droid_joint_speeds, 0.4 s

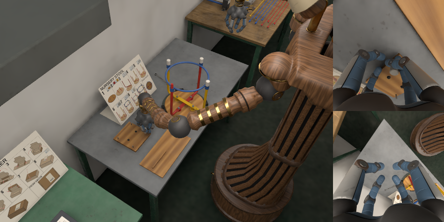R joints 83 88 -84 119 91 -96 -52, 539 -474 389, 0 0 -100, 4 100 0, 40, tips 0 -30 179, 30 0 179, 0 30 179, -30 0 179. L joints 51 70 -109 78 73 -68 33, 713 362 27, 0 -1 -100, -100 0 0, 25, tips 0 -1 172, 26 0 176, 0 -45 179, -9 27 173. Torso joints 384. Base. Camera -38 1306 1579, 35 -55 -75, -84 -54 1

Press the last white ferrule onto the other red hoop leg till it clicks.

[0.00, 0.00, 0.00, 0.00, 0.00, 0.00, 0.00, 0.79, 0.000, 0.000, 0.000, 0.000, 0.000, 0.000, 0.000, 0.000, 0.000, 0.000, 0.000, 0.000, 0.03, 0.03, 0.01, 0.10, -0.01, -0.04, 0.06, 0.87, 0.000, 0.000, 0.000, 0.026, 0.000, 0.005, 0.000, 0.000, 0.000, 0.000, 0.000, 0.000, 0.000, 0.000, 0.000, 0.000]
